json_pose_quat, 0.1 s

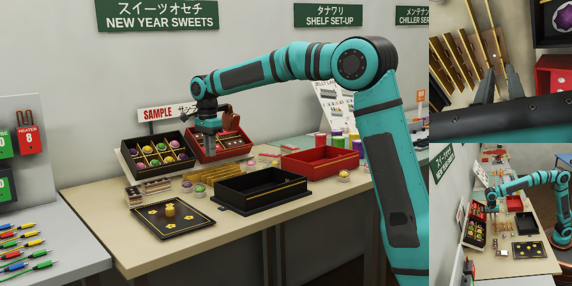R 660 375 928, 0 0 -100, 93 36 0, 20. Camera -618 602 1246, 96 -18 -22, -20 -98 -7
{"arm": {"position": [0.660, 0.375, 0.928], "rotation": [0.000, -0.568, -0.823, 0.002], "gripper": 0.020}}

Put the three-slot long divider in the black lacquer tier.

{"arm": {"position": [0.659, 0.379, 0.900]}}
